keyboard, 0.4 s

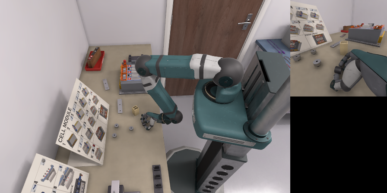R -23 948 616, -62 73 -30, -44 -1 90, 17, tips 17 25 106, 17 70 108, 6 44 74. Base. Camera 936, -1 74 67, 100 1 0

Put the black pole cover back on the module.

> x7 thumb 1 5 0 index 1 -6 0
